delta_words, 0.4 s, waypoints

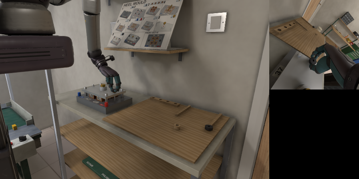R -113 273 905, 10 99 -10, 73 -14 -66, 23, tips 15 27 124, 24 64 125, 5 66 125, -10 43 55, -22 42 51. Base. Camera 380, 0 29 96, 100 1 0

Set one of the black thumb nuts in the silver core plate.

R left 2 up 1 near 2 tipnear 1 ccw 14 tipright 2 open 16t500492500i500510500m500508500r500499503l500499502 B500500500
